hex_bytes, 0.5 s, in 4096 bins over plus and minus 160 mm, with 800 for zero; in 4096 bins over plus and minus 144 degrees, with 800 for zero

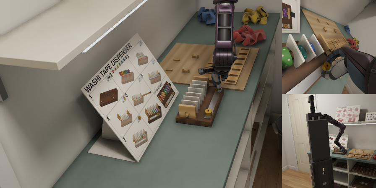R 199 737 1163, 5 100 -1, 0 1 100, 32, tips 13 17 105, 20 62 106, 6 62 105, -8 34 55, -18 33 50. Base. Camera 785, -7 53 85, 99 14 0

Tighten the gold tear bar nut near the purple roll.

7FC8048067F97FD837C3F7FD85F7FF7F279F80180079B800800800800800800800800800800
